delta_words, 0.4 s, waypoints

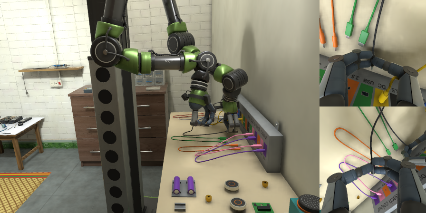R 156 333 879, 22 97 13, 70 -25 67, 0, tips 0 -8 126, 12 7 130, -12 9 130. L 280 408 983, 1 99 -17, -9 17 98, 0, tips 0 7 125, 12 -9 130, -12 -10 130. Base. Camera 1225, -1 27 96, 100 5 0

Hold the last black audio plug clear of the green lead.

R right 0t500517488i500485490m500483488 L right 1 up 10 near 1 tipaway 1t500484488i500516490m500517490 B500500500
